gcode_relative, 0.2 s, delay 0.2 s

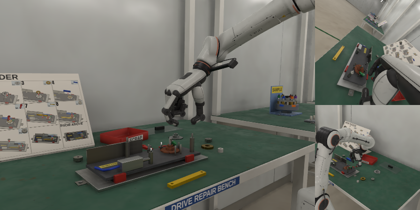R 471 364 93, 0 -1 -100, -11 99 -1, 28, tips 23 32 155, 24 101 157, 9 62 105, -14 58 93, -30 56 81. Camera -282 726 259, 94 -33 -12, -33 -94 0

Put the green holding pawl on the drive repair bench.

G91 G1 X-1.2 Y8.0 Z-10.9 A0.4 B-0.1 C1.1 S28.5
